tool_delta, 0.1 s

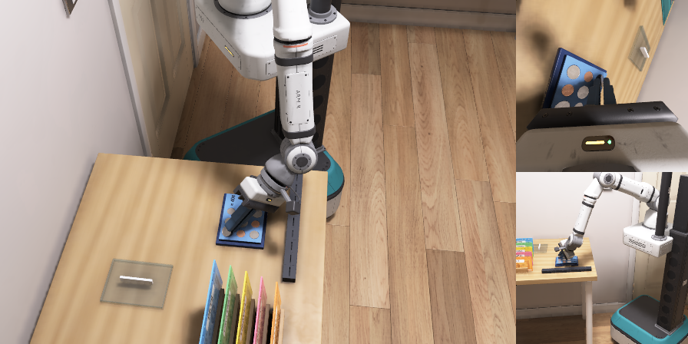R -53 1085 714, -63 69 -35, -60 -72 -34, 5. Base. Camera 1123, 0 78 62, 100 0 0

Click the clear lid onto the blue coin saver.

R500498488500500500507
